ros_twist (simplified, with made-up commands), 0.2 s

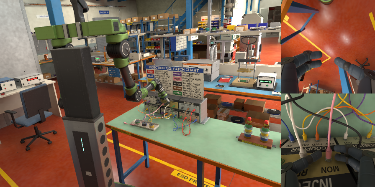R 567 -369 122, 22 6 -97, 19 97 11, 27, tips 0 -22 130, 12 21 131, -12 22 131. L 372 319 135, 25 11 -96, -42 91 0, 27, tips 0 23 129, 12 -21 131, -12 -21 131. Base. Camera -1069 -805 838, 88 35 -33, 34 -94 -9

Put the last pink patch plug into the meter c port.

right_twist: {linear: {x: -0.015, y: 0.005, z: 0.044}, angular: {x: 0.00, y: 0.00, z: 0.00}}
right_gripper: {position: 0.026}
right_thumb: {thumb_x: 0.000, thumb_y: 0.000, thumb_z: 0.000}
right_index: {index_x: 0.000, index_y: 0.000, index_z: 0.000}
right_middle: {middle_x: 0.000, middle_y: 0.000, middle_z: 0.000}
left_twist: {linear: {x: 0.000, y: 0.000, z: 0.000}, angular: {x: 0.00, y: 0.00, z: 0.00}}
left_gripper: {position: 0.027}
left_thumb: {thumb_x: 0.000, thumb_y: 0.000, thumb_z: 0.000}
left_index: {index_x: 0.000, index_y: 0.000, index_z: 0.000}
left_middle: {middle_x: 0.000, middle_y: 0.000, middle_z: 0.000}
cmd_vel: {linear: {x: 0.000, y: 0.000}, angular: {z: 0.00}}
